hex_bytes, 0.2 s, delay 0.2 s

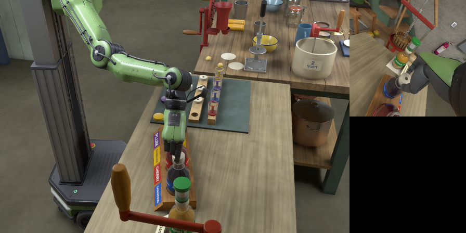R 5 758 840, 0 100 0, -13 0 -99, 18, tips 15 24 124, 15 69 125, 7 44 63, -10 42 56. Base. Camera 941, 0 59 81, 100 1 0

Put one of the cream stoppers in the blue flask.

7FE7F7814800800800F617F37818197E787581D80080D80180080C801800800800
